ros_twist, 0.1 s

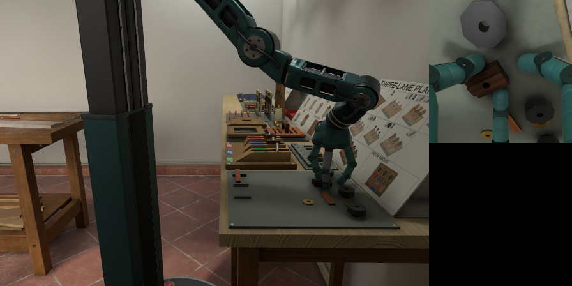R 491 -43 15, 0 0 -100, 68 -74 1, 42, tips 0 -29 152, 26 15 152, -25 15 153. Base. Camera 356 -823 321, -21 94 -26, 98 21 -1

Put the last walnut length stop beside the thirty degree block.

twist: {linear: {x: 0.000, y: 0.000, z: 0.000}, angular: {x: 0.00, y: 0.00, z: 0.00}}
gripper: {position: 0.033}
thumb: {thumb_x: 0.000, thumb_y: 0.015, thumb_z: 0.000}
index: {index_x: -0.011, index_y: -0.006, index_z: 0.000}
middle: {middle_x: 0.000, middle_y: 0.000, middle_z: 0.000}
cmd_vel: {linear: {x: 0.000, y: 0.000}, angular: {z: 0.00}}
